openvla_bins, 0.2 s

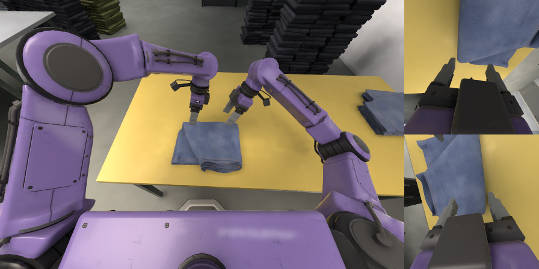R 113 -81 587, -42 61 67, 1 -74 67, 73. L -39 -82 589, -21 65 73, -1 74 -67, 73. Base. Head 0 58. Camera 1342, 0 -53 -85

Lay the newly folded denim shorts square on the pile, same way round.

128 131 135 130 128 128 199 128 131 136 130 128 128 199 128 128 128 128 128
